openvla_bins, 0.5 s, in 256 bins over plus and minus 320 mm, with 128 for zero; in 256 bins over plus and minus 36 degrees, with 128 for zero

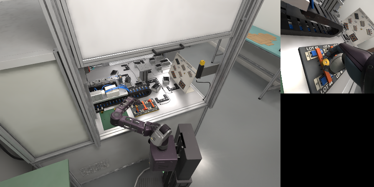R -40 128 1587, 0 72 69, 55 -58 60, 15, tips 7 25 103, 21 52 105, 5 55 105, -8 34 48, -18 34 43. Base. Camera 1252, 0 -72 -69

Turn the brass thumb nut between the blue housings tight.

128 128 128 127 161 159 2 129 128 128 128 128 128 128 128 128 128 128 128 128 129 128 128 128 128
